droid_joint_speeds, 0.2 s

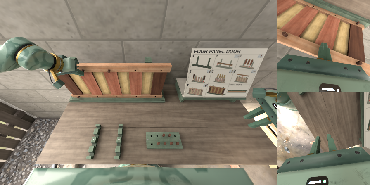R joints 114 104 -104 132 -130 116 -89, 284 -438 248, 0 0 -100, 98 -19 0, 24. L joints 114 70 -111 118 -125 63 -139, 524 299 284, 56 -17 -81, 1 98 -20, 0. Torso joints 335. Base. Head 0 51. Camera 140 0 605, 62 0 -78, 0 -100 0

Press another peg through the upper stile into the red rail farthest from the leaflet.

[0.00, 0.06, 0.03, 0.05, -0.01, 0.02, -0.02, 0.78, 0.09, 0.31, 0.01, 0.50, -0.21, 0.26, 0.18, 1.00, 0.000, 0.003, 0.000, 0.00, 0.00, 0.00]
